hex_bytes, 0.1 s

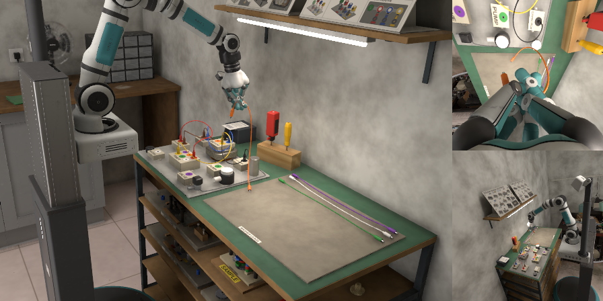R 66 512 1665, 21 98 1, 94 -20 -27, 23, tips 0 8 140, -28 0 128, 6 -27 133, 21 -8 134, 11 18 136. Base. Camera 817, 1 38 92, 100 -2 0

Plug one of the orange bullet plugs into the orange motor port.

6F889380680881371D973800800800800800800800800800800800800800800800800800800
